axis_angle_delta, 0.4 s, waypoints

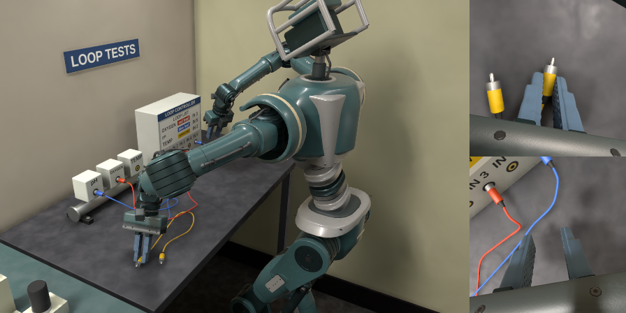R 517 -115 933, 39 -10 -91, -27 -96 -1, 30. L 272 487 816, -16 39 -91, 92 38 0, 13. Base. Camera -452 1035 1524, 54 -73 -42, -80 -60 2

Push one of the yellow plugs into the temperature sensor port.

right position: 0.0 0.0 0.0
left position: 1.1 -1.3 1.4; rotation: 0.00 0.00 -1.00 5.0; gripper: 0.0
base: 0.0 0.0 0.0
